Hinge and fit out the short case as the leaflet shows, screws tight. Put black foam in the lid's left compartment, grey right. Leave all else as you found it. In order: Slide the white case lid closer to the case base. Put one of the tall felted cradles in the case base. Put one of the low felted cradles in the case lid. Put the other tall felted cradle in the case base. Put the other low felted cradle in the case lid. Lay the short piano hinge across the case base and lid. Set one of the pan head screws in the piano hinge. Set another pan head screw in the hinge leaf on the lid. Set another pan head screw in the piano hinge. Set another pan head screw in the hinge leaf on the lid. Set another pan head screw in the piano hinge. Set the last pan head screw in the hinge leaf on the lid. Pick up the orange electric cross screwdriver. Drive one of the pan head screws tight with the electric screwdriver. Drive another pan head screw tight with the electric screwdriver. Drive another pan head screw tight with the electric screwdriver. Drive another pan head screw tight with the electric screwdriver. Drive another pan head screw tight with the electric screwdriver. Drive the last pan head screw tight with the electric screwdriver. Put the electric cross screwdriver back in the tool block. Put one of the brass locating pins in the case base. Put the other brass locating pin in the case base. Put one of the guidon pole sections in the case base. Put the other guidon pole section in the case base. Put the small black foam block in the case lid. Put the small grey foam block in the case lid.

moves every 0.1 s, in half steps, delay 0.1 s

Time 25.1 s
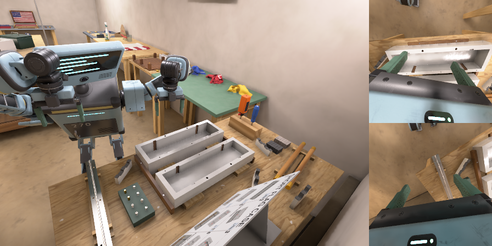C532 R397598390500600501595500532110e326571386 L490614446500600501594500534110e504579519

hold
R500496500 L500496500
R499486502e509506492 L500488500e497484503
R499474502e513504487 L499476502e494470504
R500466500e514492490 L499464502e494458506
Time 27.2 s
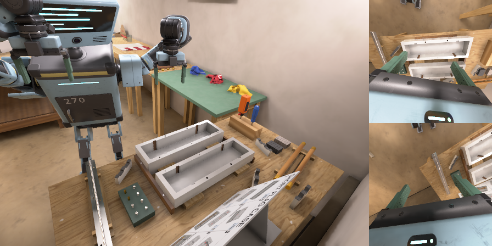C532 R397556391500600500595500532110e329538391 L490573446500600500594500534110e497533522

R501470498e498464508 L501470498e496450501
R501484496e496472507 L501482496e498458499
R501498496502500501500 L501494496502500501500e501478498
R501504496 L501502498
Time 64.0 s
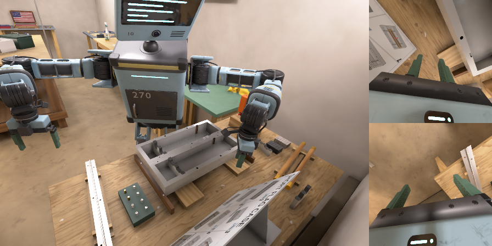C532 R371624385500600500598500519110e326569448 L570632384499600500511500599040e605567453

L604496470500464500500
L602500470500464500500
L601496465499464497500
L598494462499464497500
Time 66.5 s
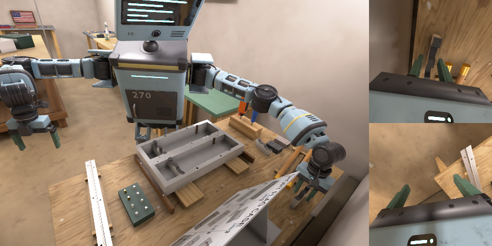C532 R371624385500600500598500519110e326569448 L627653364500600500441500580036e592580431

hold
L500500500500500500464
hold
hold
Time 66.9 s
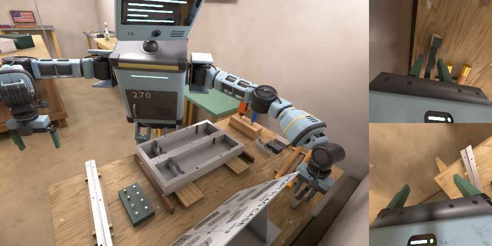C532 R371624385500600500598500519110e326569448 L627653364500600500441500580021e592580431

hold
hold
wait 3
L500470500
L500440500e511462512
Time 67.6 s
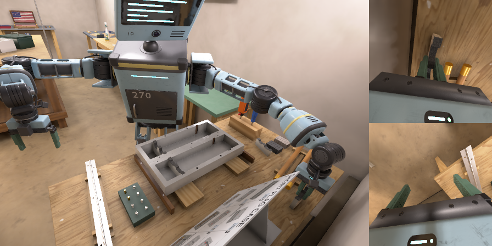C532 R371624385500600500598500519110e326569448 L627652364500600500441500580014e592579432

L497420501e513452513
L497418501
L499430502
L500448500
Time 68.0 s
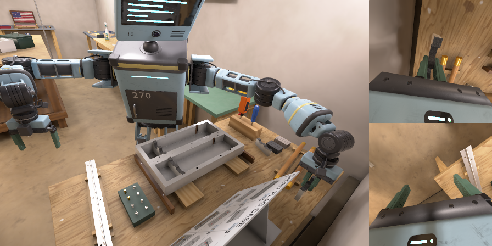C532 R370624385500600500598500519110e326569448 L627635364500600500440500580014e595570434

L500474500
hold
L500500500
hold
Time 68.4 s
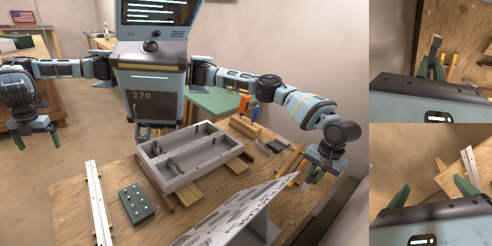C532 R371624385500600500598500519110e326569448 L627630364500600500440500580014e595569434

B500500501
B499501507
B499503518
B498505532
B497507544
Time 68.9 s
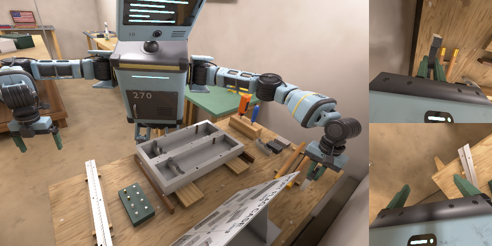C532 R377624380500600500597500524110e329569441 L634630373500600500436500577014e599569442

B495509555
B495510563
B494511569
B494512573
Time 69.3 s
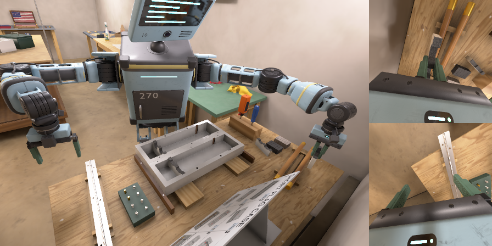C532 R405624369500600500591500542110e346569419 L659630410500600500423500564014e610569470

B494512574
B494511573
B494510569
B495510563
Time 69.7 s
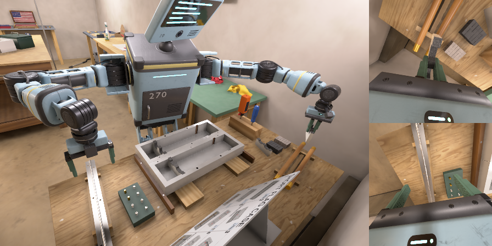C532 R439624362500600500579500561110e371569398 L677630458500600500411500545014e617569506

B496509555
B497507545
B497505533
B498503520
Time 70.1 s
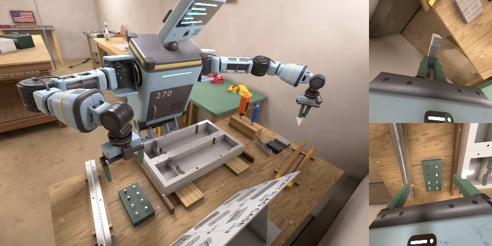C532 R461624361500600500570500571110e389569387 L684630490500600500405500532014e617569529

hold
hold
hold
hold
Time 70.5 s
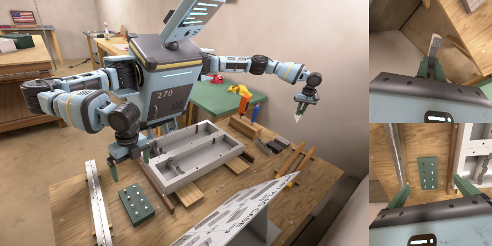C532 R463624361500600500569500572110e390569386 L684630493500600500405500531014e617569531

hold
L476498482500512500500
L453496462500524500500
L437494448500530500500
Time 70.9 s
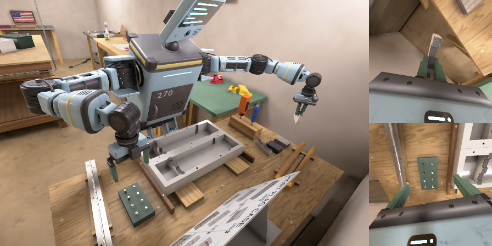C532 R463624361500600500569500572110e390569386 L679630489500600500408500539014e617568535

L428494443500534500500
L426494443500536500500
L425494445499536502500e498488506
L423494446499536502500e497484501
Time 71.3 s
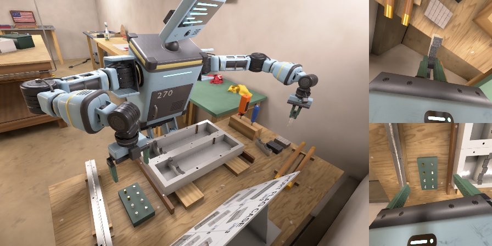C532 R463624361500600500569500572110e390569386 L663629477500600500422500562014e617566538

L423492446500536500500
L422494448500536500500
L420496449499536502500
L418494453500538500500
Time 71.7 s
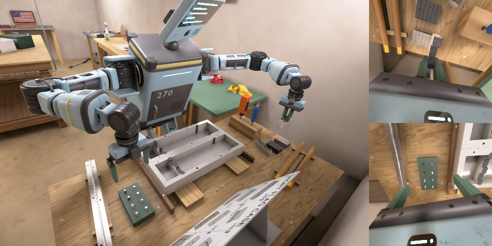C532 R463624361500600500569500572110e390569386 L645627465500600500442500581014e616564537

L417494457500538500500e500488481
L414494460500536500500
L414494462500536500500
L414494468499536502500
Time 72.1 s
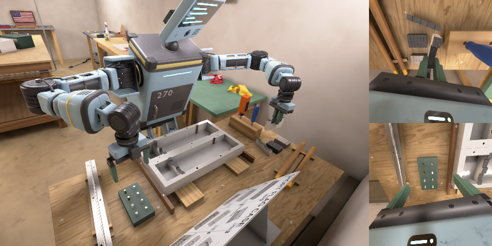C532 R463624361500600500569500572110e390569386 L627626456501600500467500595014e616562533

L412494472499536502500
L409494475500536500500e497484476
L407494481500536500500
L406494485500536500500
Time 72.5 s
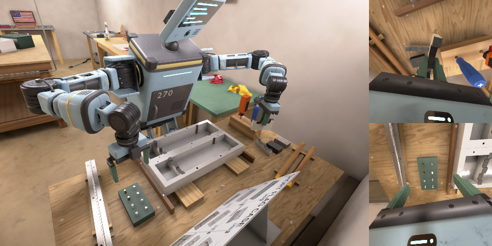C532 R463624361500600500569500572110e390569386 L607625451501600500495500600014e616560528

L407494489502536501500
L408494493502536501500
L406494497499536502500
L406494499499536502500e492484466
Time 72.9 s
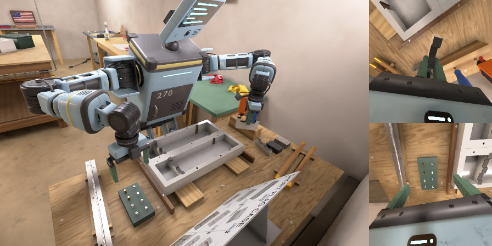C532 R463624361500600500569500572110e390569386 L586623449500600500522500597014e615559521

L406496504500536500500
L408496506500538500500
L407494508500538500500
L406494512502536501500
